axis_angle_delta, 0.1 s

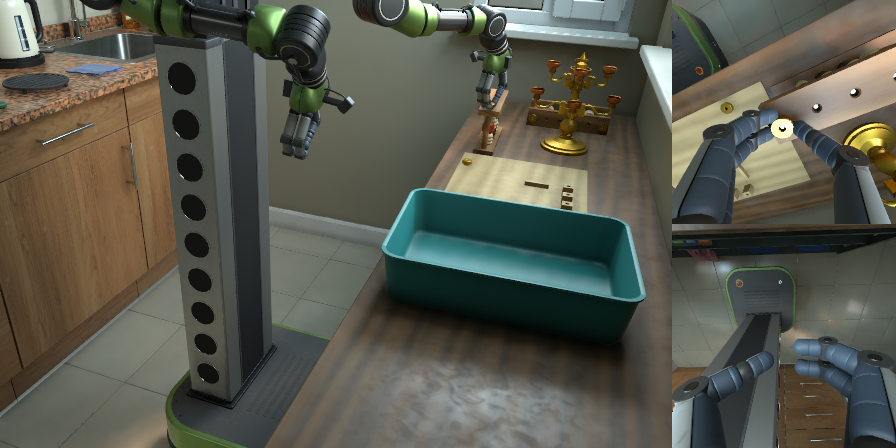R 141 -145 982, -13 -1 -99, 6 -100 1, 19, tips 0 -19 130, 12 18 131, -12 17 130. L 396 621 916, 0 0 -100, 49 87 -1, 17, tips 0 18 145, 12 -15 147, -12 -18 147. Base. Camera 557 -1094 1376, -30 83 -46, 94 35 3

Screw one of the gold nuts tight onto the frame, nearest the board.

right position: 0.0 0.0 0.0; rotation: 0.98 -0.21 -0.02 0.1; gripper: 1.9; thumb: 0.0 0.0 0.0; index: 0.0 0.0 -0.1; middle: 0.0 0.0 0.0
left position: -0.1 -0.1 0.2; rotation: 0.00 0.00 1.00 24.3; gripper: 2.0; thumb: 0.0 0.2 0.0; index: 0.0 -0.3 0.0; middle: 0.0 -0.3 0.0
base: 0.0 0.0 0.0
